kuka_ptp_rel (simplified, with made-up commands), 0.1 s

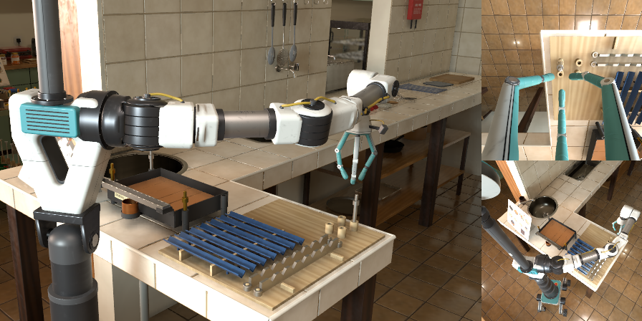R joints 84 71 -70 47 -101 98 34, 513 -681 182, 1 1 -100, -51 86 0, 36, tips 0 -25 199, 21 12 200, -21 12 199. Torso joints 468. Base. Camera -1115 -669 743, 93 20 -31, 21 -98 2

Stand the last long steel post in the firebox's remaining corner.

PTP_REL {A1 -1.13, A2 0.08, A3 0.01, A4 -0.08, A5 0.53, A6 -1.02, A7 -0.09}
GRIP(36.0)
